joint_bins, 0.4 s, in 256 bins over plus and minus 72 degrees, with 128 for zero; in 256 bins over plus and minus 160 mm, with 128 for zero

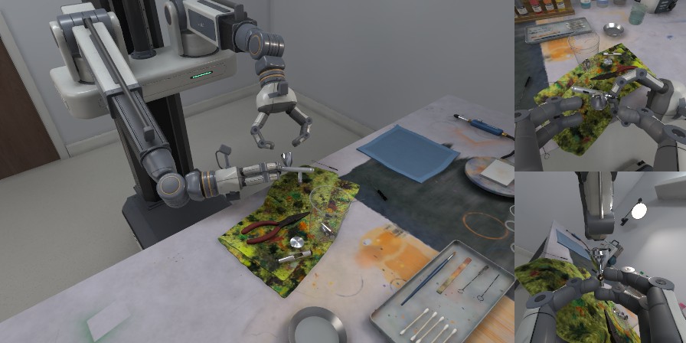R joints 2 67 161 105 -69 -70, 696 26 76, 46 89 8, 62 -38 68, 0, tips 0 -10 131, 12 11 133, -12 -1 127. L joints -5 91 47 17 -49 65, 671 57 115, 63 -28 -72, -41 -91 0, 44, tips 0 31 129, 12 -31 131, -12 -30 131. Torso joints 596. Camera 1149 -351 543, -65 44 -62, 59 81 -3

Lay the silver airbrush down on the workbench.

128 128 128 128 128 128 0 128 128 128 128 128 128 128 128 128 127 125 139 129 132 121 70 128 123 127 128 132 127 128 132 127 128
